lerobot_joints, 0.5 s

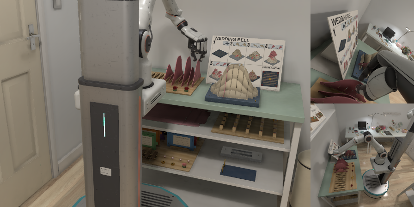R joints -1 37 86 -68 82 95, 678 -147 917, 1 -8 -100, -12 -99 7, 1, tips 21 50 177, 23 83 179, 9 62 105, -14 57 93, -31 56 84. Torso joints 513. Base. Camera -1278 -541 1372, 89 29 -35, 32 -95 2
{"j1.pos": -0.6, "j2.pos": 37.4, "j3.pos": 86.0, "j4.pos": -68.0, "j5.pos": 82.3, "j6.pos": 95.4, "grip.pos": 1, "thumb_x.pos": 21.1, "thumb_y.pos": 49.8, "thumb_z.pos": 176.8, "index_x.pos": 22.6, "index_y.pos": 83.3, "index_z.pos": 178.5, "middle_x.pos": 8.8, "middle_y.pos": 61.5, "middle_z.pos": 105.3, "ring_x.pos": -13.8, "ring_y.pos": 57.5, "ring_z.pos": 93.4, "little_x.pos": -30.5, "little_y.pos": 55.8, "little_z.pos": 84.2, "t1.pos": 513.3, "forward.pos": 0.0, "left.pos": 0.0, "turn_left.pos": 0.0}

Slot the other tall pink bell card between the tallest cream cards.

{"j1.pos": -0.6, "j2.pos": 37.8, "j3.pos": 86.1, "j4.pos": -67.9, "j5.pos": 81.7, "j6.pos": 96.1, "grip.pos": 0, "thumb_x.pos": 21.1, "thumb_y.pos": 52.8, "thumb_z.pos": 176.8, "index_x.pos": 22.6, "index_y.pos": 79.4, "index_z.pos": 178.5, "middle_x.pos": 9.2, "middle_y.pos": 60.9, "middle_z.pos": 105.0, "ring_x.pos": -13.8, "ring_y.pos": 57.5, "ring_z.pos": 92.6, "little_x.pos": -30.3, "little_y.pos": 55.9, "little_z.pos": 84.3, "t1.pos": 513.3, "forward.pos": 0.0, "left.pos": -0.1, "turn_left.pos": 0.0}
